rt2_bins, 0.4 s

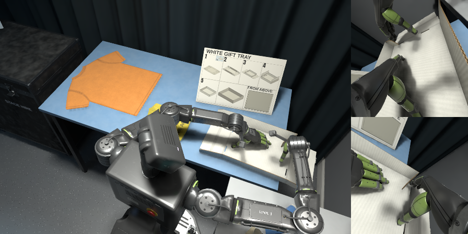R 498 -434 847, -1 -1 -100, 99 -14 -1, 96, tips 15 -12 123, 21 105 125, 4 106 125, -12 107 122, -28 105 102. L 471 -274 794, 1 0 -100, -50 87 0, 96, tips 16 38 104, 22 -133 105, 1 -151 105, -13 -131 104, -31 -125 83. Base. Camera -324 -269 1892, 56 29 -78, 48 -88 1

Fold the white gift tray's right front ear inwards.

0 121 98 138 126 119 147 0 128 128 128 128 126 129 128 128 128 128 128 128 128 128 128 128 128 128 128 128 128 0 128 128 128 128 128 128 128 128 128 128 128 128 128 128 128 128 128 128
